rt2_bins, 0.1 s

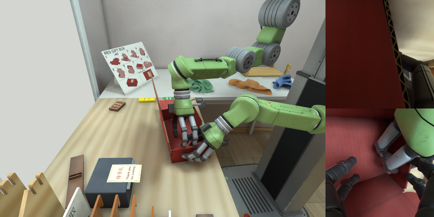R 531 90 846, -1 37 -93, -9 93 37, 90, tips 18 -48 146, 18 58 145, -18 57 145, -18 -48 146. L 532 141 816, 73 4 -68, -5 100 0, 5, tips 18 12 145, 18 -9 143, -18 -5 145, -18 15 146. Base. Camera 662 552 1258, -10 -85 -51, -99 12 -1

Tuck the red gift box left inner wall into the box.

0 128 128 128 128 128 128 104 128 128 128 128 126 128 128 127 128 128 128 128 128 128 128 128 128 128 255 128 128 128 128 128 128 128 128 128 128 128 128 128 128 128
